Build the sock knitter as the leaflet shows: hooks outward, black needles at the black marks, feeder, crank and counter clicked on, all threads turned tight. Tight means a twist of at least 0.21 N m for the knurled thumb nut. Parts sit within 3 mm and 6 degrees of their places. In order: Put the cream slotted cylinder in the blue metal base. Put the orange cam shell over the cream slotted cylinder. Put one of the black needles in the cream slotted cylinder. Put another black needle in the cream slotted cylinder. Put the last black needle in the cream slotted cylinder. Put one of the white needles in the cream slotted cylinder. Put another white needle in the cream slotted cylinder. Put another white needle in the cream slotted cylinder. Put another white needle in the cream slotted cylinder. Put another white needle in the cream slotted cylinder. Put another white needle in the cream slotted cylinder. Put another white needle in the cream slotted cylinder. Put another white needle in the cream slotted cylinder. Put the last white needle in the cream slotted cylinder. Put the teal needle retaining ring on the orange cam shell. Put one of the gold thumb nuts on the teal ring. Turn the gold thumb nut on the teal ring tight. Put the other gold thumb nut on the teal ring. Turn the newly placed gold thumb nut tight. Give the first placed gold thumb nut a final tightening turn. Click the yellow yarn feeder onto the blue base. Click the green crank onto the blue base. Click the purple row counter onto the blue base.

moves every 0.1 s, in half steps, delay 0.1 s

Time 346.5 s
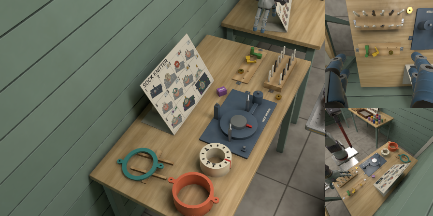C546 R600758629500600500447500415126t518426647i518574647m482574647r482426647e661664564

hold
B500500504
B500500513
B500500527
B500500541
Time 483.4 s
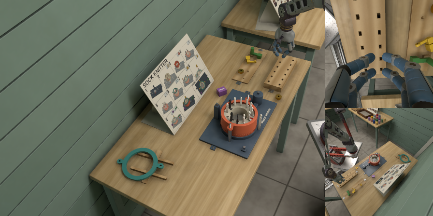C546 R624805623499600501418499557013t518486646i518514647m482514647r482486646e648688551

R451482376498544501500
R450482375497550500500
R451482376497552500500
R450482375498552501500
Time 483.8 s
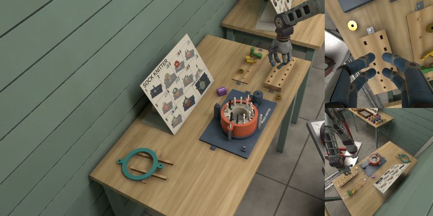C546 R614801598500600501439500579013t518486646i518514647m482514647r482486646e648680533

R451484376498552501500
R450484375498552501500
R450484375498552501500
R450484375498552501500
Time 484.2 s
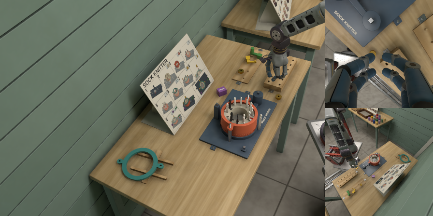C546 R603797569499600501476499597013t518486646i518514647m482514647r482486646e652675513

R451486376497552500500
R450486375497552500500
R450486375498550501500
R448488376498544501500
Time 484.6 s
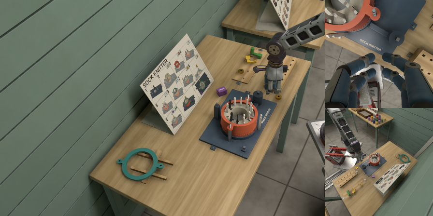C546 R595795547500600501508499600013t518486646i518514647m482514647r482486646e656674505

R451492379498536501500
R457498394498522501500
R467506417498512501500
R480524455
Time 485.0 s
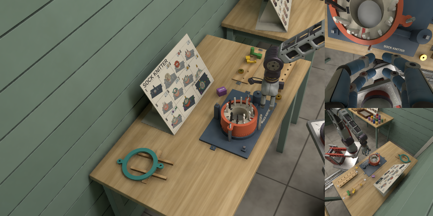C546 R586794524500600502529499596013t518486646i518514647m482514647r482486646e659674501

R491538484
R497530500
hold
hold
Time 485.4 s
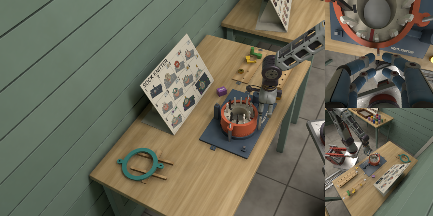C546 R584799520500600501530500595013t518486646i518514647m482514647r482486646e653674502

hold
R502514499
R502526499498498501500
R500530497
R500524500
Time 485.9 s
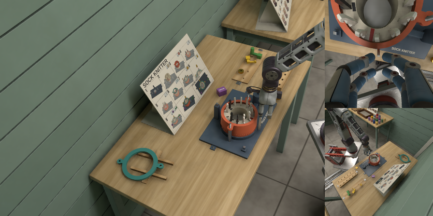C546 R584802520499600500529500596013t518486646i518514647m482514647r482486646e652674503

R502516499
hold
hold
hold
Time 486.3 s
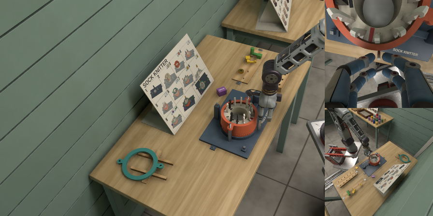C546 R585805520499600500529500596013t518486646i518514647m482514647r482486646e649675504

Rt500503500i500497500m500496500r500503500
Rt500504500i500495500m500495500r500505500
Rt500504500m500495500
Rt500504500i500495500m500494500r500505500
Rt500504500i500495500m500495500r500505500
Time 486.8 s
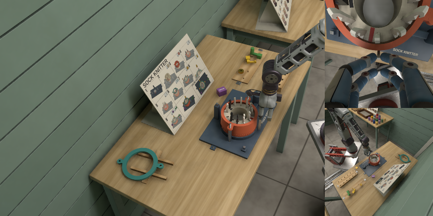C546 R585805520499600500529500596005t518489646i518510647m482510647r482490646e649675504

Rt500499500i500499500m500495500r500505500
Rt500504498i500493497m500494497r500505498
Rt500513493i500480489m500481489r500518490
Rt500523488i500470481m500470480r500529481
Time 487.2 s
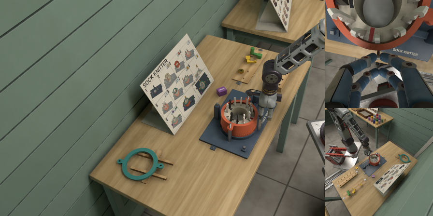C546 R585805520499600500529500596002t518491646i518508646m482505646r482494646e649675504

Rt500524486i500467478m500468478r500531478
R500486500t500523487i500468479m500469479r500531479
R502462499r500530480
R506436495500494500500
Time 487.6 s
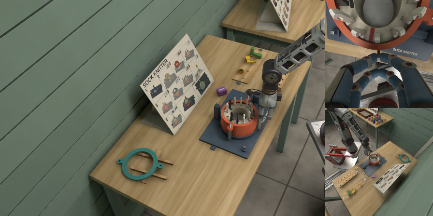C546 R585803520499600500529500596000t518492646i518508646m482505645r482495645e650675503

R514420489502482499500
R512414486500460500500
R503422488499430498500
R488434491499410498500
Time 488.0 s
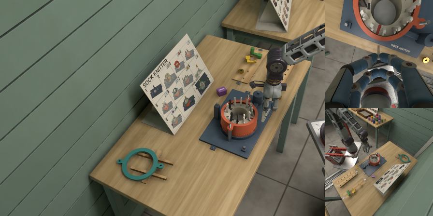C546 R587787517499600500510500599000t518492646i518508646m482505645r482495645e663674500

R476448495500402500500
R469456499500400500500
R464462502500400500500
R461466502500400500500
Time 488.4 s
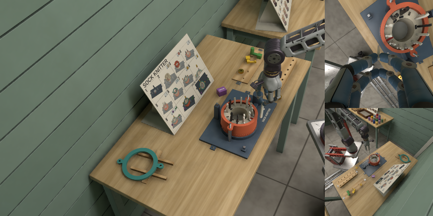C546 R582777517499600500444500583000t518492646i518508646m482505645r482495645e667674499

R458470504500400500500
R455474504502400499500
R454474505500400500500
R452478506500400500500
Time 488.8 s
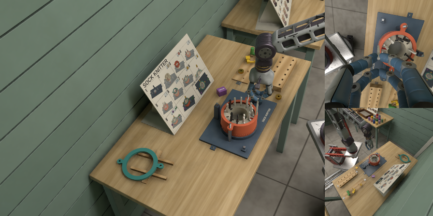C546 R573771517500600500404500528000t518492646i518508646m482505645r482495645e661674500

R452480509500402500500
R450482508500402500500
R450484508500400500500
R450486508500400500500
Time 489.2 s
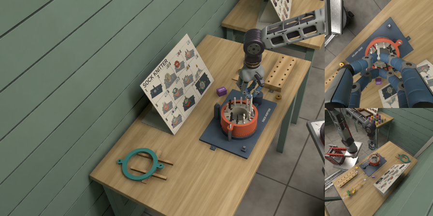C546 R562766519500600500412500452000t518492646i518508646m482505645r482495645e651674502

R449488509500400500500
R449490509500400500500
R447494510500400500500
R446496511500402500500
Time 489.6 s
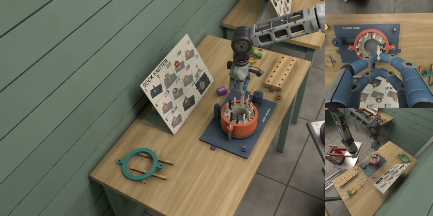C546 R553764520500600500456500410000t518492646i518508646m482505645r482495645e644676504

R438502512500404500500
R440512513498420501500
R447526510498444501500
R466526508501470502500
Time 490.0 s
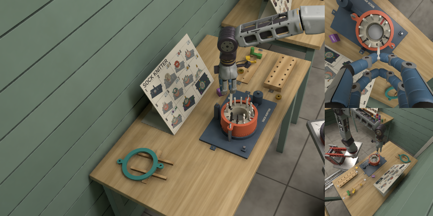C546 R541765523500600499516499401000t518492646i518508646m482505645r482495645e632678506

R484518502
R496504501
hold
hold
R507524500
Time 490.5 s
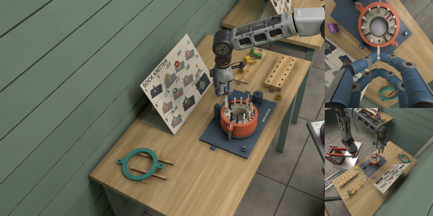C546 R538768523500600500524500403000t518492646i518508646m482505645r482495645e627680507

R513548500498500501500
R513566500
R508564501
R504554499
